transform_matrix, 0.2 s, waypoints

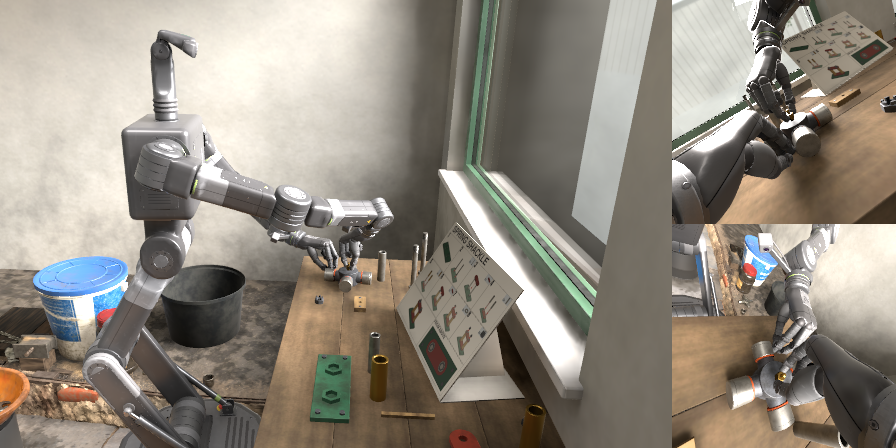R 511 3 63, 0 0 -100, -54 84 -1, 3, tips 15 36 124, 15 64 125, 6 44 74, -10 40 66, -21 39 60. L 456 58 24, 43 -36 -83, -80 27 -53, 0, tips 14 -40 123, 23 -49 125, 6 -49 125, -10 -41 60, -21 -40 54. Base. Camera 296 -1534 739, 10 94 -33, 99 -10 3
right matrix: -0.844 -0.536 0.004 0.511 -0.536 0.844 -0.005 0.003 -0.001 -0.006 -1.000 0.063; gripper: 0.003; thumb: 0.015 0.036 0.124; index: 0.015 0.064 0.125; middle: 0.006 0.044 0.074; ring: -0.010 0.040 0.066; little: -0.021 0.039 0.060
left matrix: -0.417 -0.803 0.426 0.456 -0.892 0.270 -0.363 0.058 0.177 -0.531 -0.828 0.024; gripper: 0.000; thumb: 0.014 -0.040 0.123; index: 0.023 -0.049 0.125; middle: 0.006 -0.049 0.125; ring: -0.010 -0.041 0.060; little: -0.021 -0.040 0.054
base: 0.000 0.000 0.000

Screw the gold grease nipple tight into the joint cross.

right matrix: -0.920 -0.391 0.002 0.511 -0.391 0.920 -0.008 0.003 0.001 -0.008 -1.000 0.062; gripper: 0.000; thumb: 0.016 0.048 0.120; index: 0.018 0.048 0.121; middle: 0.006 0.044 0.071; ring: -0.010 0.040 0.064; little: -0.021 0.039 0.057
left matrix: -0.417 -0.803 0.425 0.457 -0.892 0.271 -0.363 0.058 0.176 -0.530 -0.829 0.024; thumb: 0.014 -0.043 0.122; index: 0.024 -0.048 0.124; middle: 0.005 -0.049 0.125
